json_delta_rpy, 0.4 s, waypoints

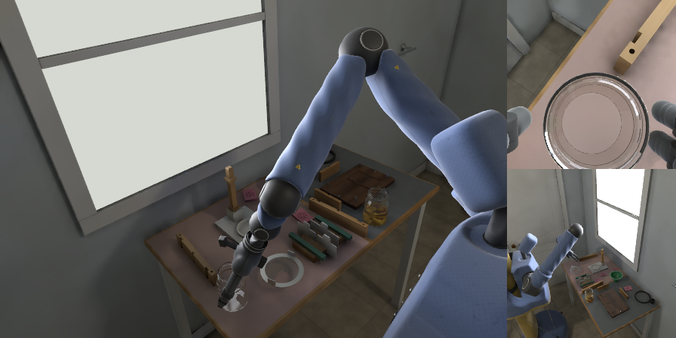R 522 297 84, 34 25 -91, 60 -80 0, 110, tips 0 -67 177, 15 65 178, -15 65 178. Base. Camera -103 580 880, 72 -44 -53, -56 -83 -7

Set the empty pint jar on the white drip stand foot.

{"arm": {"position": {"x": 0.0, "y": -0.1, "z": 0.0}, "rotation": {"roll": 0.4, "pitch": -0.5, "yaw": 0.0}, "grip": 0.64, "thumb": {"thumb_x": 0.0, "thumb_y": 5.0, "thumb_z": 0.0}, "index": {"index_x": 0.0, "index_y": -7.5, "index_z": 0.0}, "middle": {"middle_x": 0.0, "middle_y": -8.2, "middle_z": 0.0}}, "base": {"forward": -0.1, "left": 0.6, "turn_left": 0.0}}
